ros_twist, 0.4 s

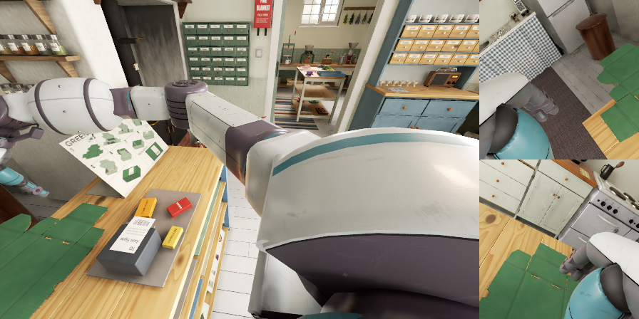R 823 -209 210, 0 3 -100, 7 100 3, 119, tips 21 -14 152, 30 130 154, 6 130 154. L 664 205 364, 0 -1 -100, -100 0 0, 119, tips 22 14 152, 30 -130 154, 6 -130 154. Base. Head -75 36. Camera 167 -85 585, 22 -78 -58, -96 -27 0

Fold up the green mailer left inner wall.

right_twist: {linear: {x: 0.000, y: 0.000, z: 0.000}, angular: {x: 0.00, y: 0.00, z: 0.00}}
right_gripper: {position: 0.119}
right_thumb: {thumb_x: 0.000, thumb_y: 0.000, thumb_z: 0.000}
right_index: {index_x: 0.000, index_y: 0.000, index_z: 0.000}
right_middle: {middle_x: 0.000, middle_y: 0.000, middle_z: 0.000}
left_twist: {linear: {x: 0.000, y: 0.000, z: 0.000}, angular: {x: 0.00, y: 0.00, z: 0.00}}
left_gripper: {position: 0.119}
left_thumb: {thumb_x: 0.000, thumb_y: 0.000, thumb_z: 0.000}
left_index: {index_x: 0.000, index_y: 0.000, index_z: 0.000}
left_middle: {middle_x: 0.000, middle_y: 0.000, middle_z: 0.000}
cmd_vel: {linear: {x: 0.047, y: -0.063}, angular: {z: 0.191}}
head: {pan: 0.00, tilt: 0.00}
